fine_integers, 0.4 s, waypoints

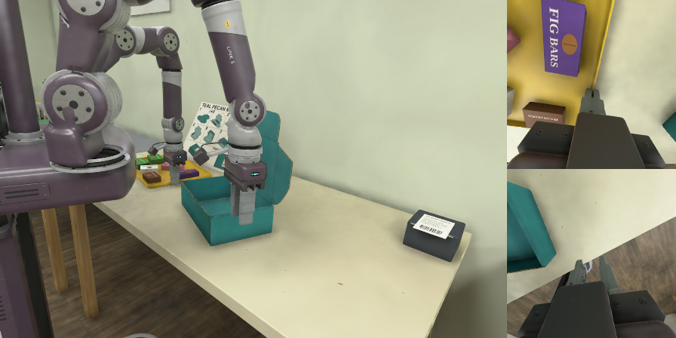R 330 -271 151, 0 0 -100, 0 -100 0, 30. L 331 317 17, 0 0 -100, 16 -99 0, 2. Base. Camera 64 -799 451, 46 83 -32, 88 -46 5
33015,-27145,15070,-31405,-14,35,2978,33143,31661,1695,-31306,-2556,-20,240,0,0,0

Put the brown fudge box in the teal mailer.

33037,-27130,15063,-31403,-14,37,2978,33890,30217,1756,-31255,-3144,-8,39,1,6,-3
